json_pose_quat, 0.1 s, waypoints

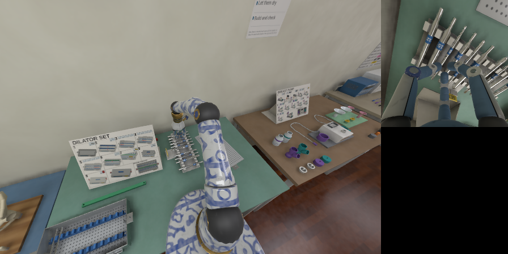R 637 -13 71, 1 1 -100, -100 -1 -1, 14, tips 0 -15 146, 13 8 147, -13 7 147. Base. Camera 17 123 768, 67 -25 -70, -34 -94 0
{"arm": {"position": [0.637, -0.013, 0.071], "rotation": [0.006, -0.709, 0.705, 0.000], "gripper": 0.014, "thumb": [0.000, -0.015, 0.146], "index": [0.013, 0.008, 0.147], "middle": [-0.013, 0.007, 0.147]}, "base": [0.000, 0.000, 0.000]}

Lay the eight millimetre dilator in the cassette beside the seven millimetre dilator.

{"arm": {"position": [0.636, -0.015, 0.042], "rotation": [0.005, -0.708, 0.706, 0.002], "gripper": 0.015, "middle": [-0.014, 0.008, 0.147]}, "base": [0.001, 0.000, 0.000]}
